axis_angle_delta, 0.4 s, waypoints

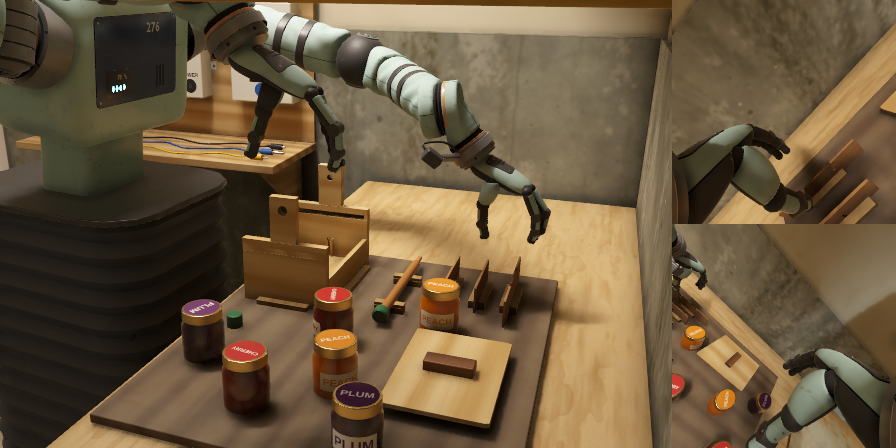R 508 -258 1094, 0 0 -100, 100 0 0, 81, tips 13 -10 103, 20 89 104, 5 90 105. L 673 82 920, 7 1 -100, -99 -9 -7, 55, tips 13 -5 105, 20 -71 106, 5 -74 105. Base. Camera 858 -893 1272, -40 85 -33, 90 43 0

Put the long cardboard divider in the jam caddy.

right position: 0.0 0.0 0.0; rotation: -0.53 -0.84 0.13 0.1; thumb: 0.0 0.0 0.0; index: 0.0 0.0 0.0; middle: -0.1 0.0 0.0
left position: 1.0 0.1 -4.4; rotation: 0.12 -0.99 -0.01 2.9; gripper: 2.4; thumb: 0.0 -1.6 0.0; index: 0.0 1.3 0.0; middle: 0.0 1.8 0.0
base: 0.0 0.0 0.0
